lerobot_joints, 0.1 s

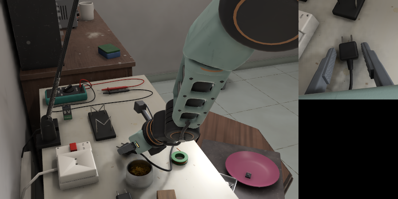R joints -13 75 -30 92 164 30 47, 741 -132 16, 71 -17 -68, -23 -97 0, 46. Torso joints 189. Camera 394 435 533, 39 -78 -49, -89 -45 0
{"j1.pos": -12.6, "j2.pos": 74.7, "j3.pos": -30.3, "j4.pos": 91.7, "j5.pos": 163.8, "j6.pos": 30.2, "j7.pos": 46.8, "grip.pos": 57, "t1.pos": 188.5}

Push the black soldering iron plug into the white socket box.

{"j1.pos": -12.7, "j2.pos": 75.8, "j3.pos": -30.7, "j4.pos": 90.8, "j5.pos": 163.8, "j6.pos": 30.2, "j7.pos": 47.5, "grip.pos": 7, "t1.pos": 188.1}
